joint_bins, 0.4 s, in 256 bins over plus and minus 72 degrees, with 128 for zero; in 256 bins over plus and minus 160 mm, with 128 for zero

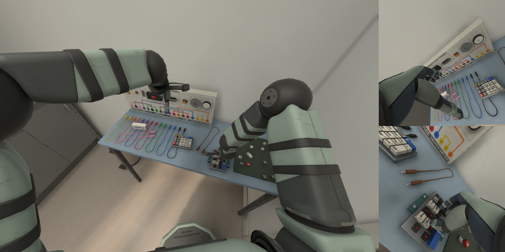R joints 123 7 13 119 27 22 25, 459 -218 50, -12 6 -99, 91 -39 -13, 18, tips 13 20 105, 12 65 107, 5 37 62, -8 34 55. L joints 147 -1 43 84 44 -24 -3, 573 26 359, 0 0 -100, -100 0 0, 81, tips 13 10 103, 18 -89 104, 3 -89 105, -11 -90 102. Torso joints 771. Base. Camera 134 -11 684, 67 -9 -73, -13 -99 0

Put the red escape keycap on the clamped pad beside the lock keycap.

131 130 125 133 134 131 141 49 128 128 128 128 121 126 128 128 128 128 128 128 128 128 128 128 128 128 128 255 128 128 128 128 128 128 128 128 128 128 128 128 128 128 128 128
